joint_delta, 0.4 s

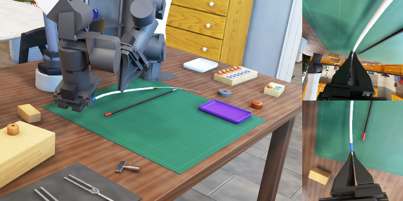R joints 38 9 118 52 69 94, 232 -35 44, -21 29 -94, 83 56 -1, 4. L joints 52 -39 157 22 76 -15, 173 106 36, 19 -65 -74, 95 30 -1, 5. Camera 1035 -569 445, -69 62 -37, 64 76 10

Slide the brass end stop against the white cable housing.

R508500500498503513522 L500500500498500500495
